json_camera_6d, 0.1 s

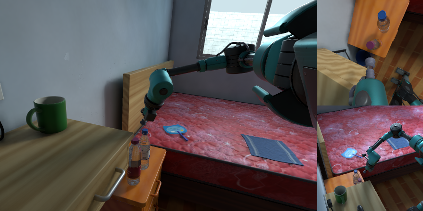R -60 67 648, -38 72 58, 91 18 36, 40. Camera 1074, 9 -94 -33
{"arm": {"position": [-0.060, 0.067, 0.648], "rotation": [-0.155, -0.669, 0.727, 0.914, 0.182, 0.363], "gripper": 0.040}}

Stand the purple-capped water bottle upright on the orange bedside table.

{"arm": {"position": [-0.059, 0.066, 0.647], "rotation": [-0.155, -0.671, 0.725, 0.914, 0.181, 0.363], "gripper": 0.040}}
